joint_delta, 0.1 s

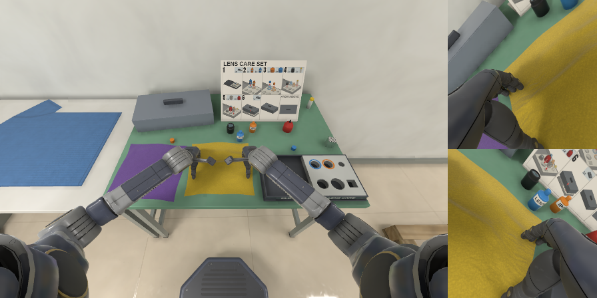R joints 38 35 -80 89 9 -66 44, 531 -98 854, 2 0 -100, 100 5 2, 96, tips 14 -10 123, 21 98 126, 4 102 125, -13 102 121, -28 102 104. L joints 45 43 -90 90 15 -63 49, 528 124 853, 2 0 -100, -100 5 -2, 95, tips 15 10 123, 21 -98 125, 4 -102 124, -13 -102 122, -28 -101 104. Torso joints 644. Base. Head 0 52. Camera 107 0 1499, 62 0 -78, 0 -100 0

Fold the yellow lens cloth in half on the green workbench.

R500498498495498504500487t501509501i500502499m500494500r500495500l500497502 L498500501495502502499485t500492501i500506500m500507501r500503499l500501501 B500500500 E500499
